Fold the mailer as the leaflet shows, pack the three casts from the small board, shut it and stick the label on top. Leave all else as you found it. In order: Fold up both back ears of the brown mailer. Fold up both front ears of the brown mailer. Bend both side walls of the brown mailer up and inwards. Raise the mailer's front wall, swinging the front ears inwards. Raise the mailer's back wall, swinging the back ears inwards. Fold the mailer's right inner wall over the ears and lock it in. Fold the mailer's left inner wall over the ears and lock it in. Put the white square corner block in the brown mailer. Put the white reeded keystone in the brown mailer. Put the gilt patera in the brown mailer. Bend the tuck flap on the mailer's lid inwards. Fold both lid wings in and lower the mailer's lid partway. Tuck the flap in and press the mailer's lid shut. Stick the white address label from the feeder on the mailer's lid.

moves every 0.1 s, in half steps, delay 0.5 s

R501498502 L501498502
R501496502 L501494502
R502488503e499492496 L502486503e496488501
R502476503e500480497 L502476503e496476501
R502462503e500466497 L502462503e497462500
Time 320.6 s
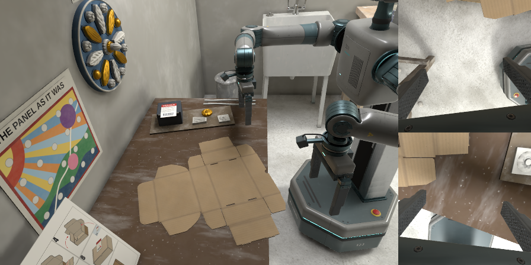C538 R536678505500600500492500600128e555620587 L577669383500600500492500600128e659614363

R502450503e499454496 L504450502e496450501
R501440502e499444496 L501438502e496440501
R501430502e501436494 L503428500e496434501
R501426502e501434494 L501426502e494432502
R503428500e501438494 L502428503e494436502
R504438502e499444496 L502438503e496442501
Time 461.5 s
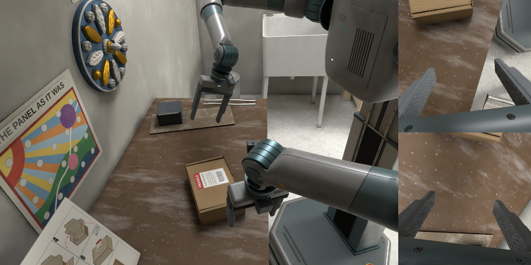C538 R493661478464593491410462478100e513561561 L521659360494597524597500523100e588570292

hold
hold
hold
hold
hold
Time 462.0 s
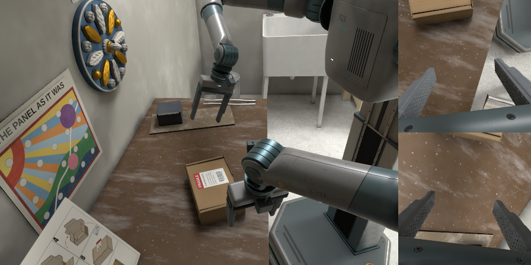C538 R493661478464593491410462478100e513561561 L521659360494597524597500523100e588570292

hold
hold
hold
hold
hold
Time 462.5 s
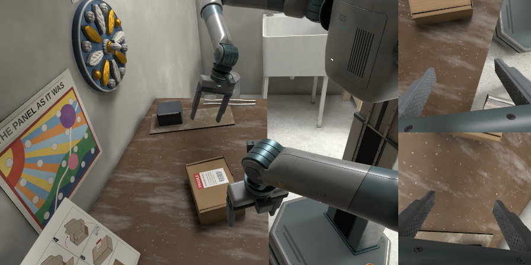C538 R493661478464593491410462478100e513561561 L521659360494597524597500523100e588570292

done
